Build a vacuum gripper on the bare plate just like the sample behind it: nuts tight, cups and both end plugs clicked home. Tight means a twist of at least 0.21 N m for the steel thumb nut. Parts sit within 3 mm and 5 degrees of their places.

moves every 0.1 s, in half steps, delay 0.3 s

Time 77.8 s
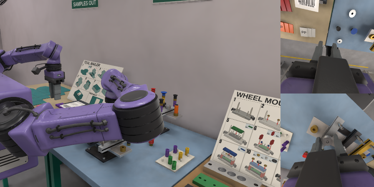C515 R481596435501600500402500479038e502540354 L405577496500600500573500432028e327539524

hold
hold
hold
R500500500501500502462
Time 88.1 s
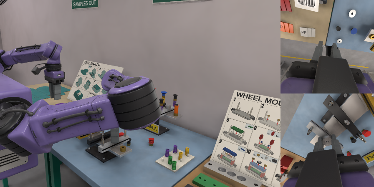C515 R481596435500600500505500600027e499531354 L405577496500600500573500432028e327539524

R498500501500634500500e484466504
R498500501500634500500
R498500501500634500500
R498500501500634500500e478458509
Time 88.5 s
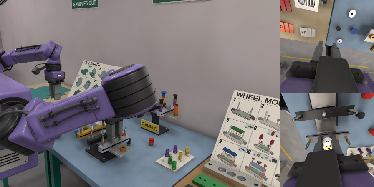C515 R481596435500600500577500564027e496524354 L405577496500600500573500432028e327539524

R498500501500634500500
R499500503500634500500
R499500503500634500500e467452513
R499500503500634500500
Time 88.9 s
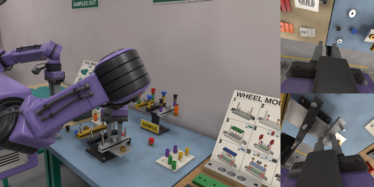C515 R481596435500600500599500485027e492517355 L405577496500600500573500432028e327539524

R499500503501632502500
R498500501501632502500e454446520
R498500501500634500500
R500500500500634500500e447448528
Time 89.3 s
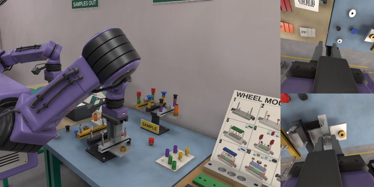C515 R481596435500600500556500417027e485508358 L405577496500600500573500432028e327539524

R500500500500634500500
R500500500500634500500e436454534
R500500500500634500500
R500500500500634500500e431460543
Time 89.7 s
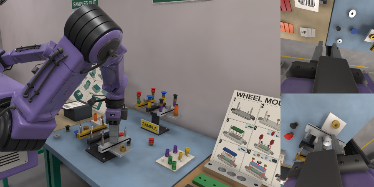C515 R481596435500600500476500403027e476498363 L405577496500600500573500432028e327539524

R500500500500626500500
R500500500500586500500
R500500500500542500500
hold
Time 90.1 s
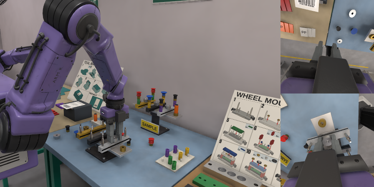C515 R481596435500600500412500452027e463490370 L405577496500600500573500432028e327539524

hold
R500500500
R500500500500504500511 L500500500500500500512
hold
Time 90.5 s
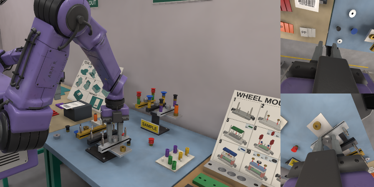C515 R481596435500600500405500467027e460489372 L405577496500600500573500432028e327539524

hold
hold
R500496500 L502500499
R501480497500496500500e504504479 L515496500
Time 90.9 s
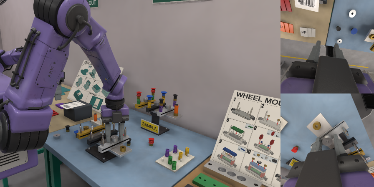C515 R481596435500600500405500469038e460489373 L405577496500600500573500432040e327539524

R503462492500492500500e535518441 L530496501500498500500
R515450479500480500500e573542402 L556518501500496500500
R531448464500472500500e598570379 L576546502500494500500
R547452451500462500500e598592375 L589570501500494500500
R553456444500458500500e589610383 L590580503501492497500
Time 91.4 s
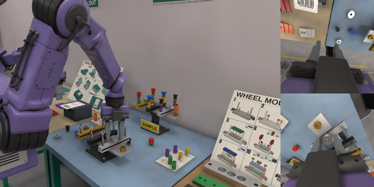C515 R481592435500600500406500466038e465492364 L408577497500600500574500432040e332538525

R554460440500456500500e572618396 L586586504501492497500
R553464438499456498500e559620412 L581588504501492497500
R556470435497454499500e544616426 L576590502499494498500
R558474434497454499500e532612440 L567588501499494498500
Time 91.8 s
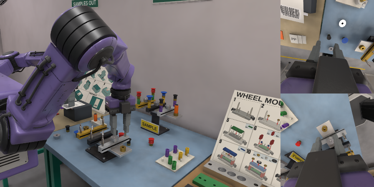C515 R489583426500600501416500446038e482510342 L423589497499600500576500436040e347542527

R558476434497454499500e521606451 L548576502
R555476433497454499500e514598460 L527558502501496497500
R555478433497454499500e507584469 L512534502
R555480433497454499500e504576477
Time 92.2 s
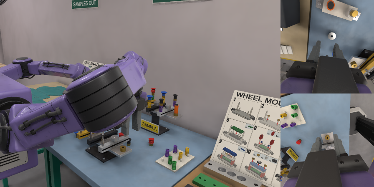C515 R499578415500600502434501425038e488531330 L436605498499600500579500439040e359550527

R557484432497454499500e501572482
R559486431497454499500
R559488431497454499500
R557490432497456499500
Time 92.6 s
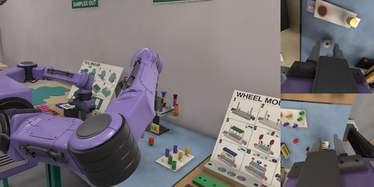C515 R509573403500600502458502409038e489547324 L439611498500600500580500440040e360552527

R551494439497460499500
R545500445497464499500
R541504451497466499500
R539510452497464499500
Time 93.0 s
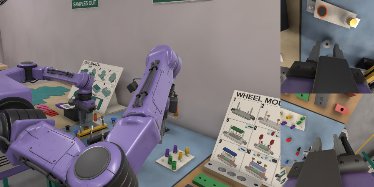C515 R520571391500600502484502401038e488556322 L439611498500600500580500440040e360552527

R538518455497464499500
R530526467497470499500
R519530482498480501500
R506520493
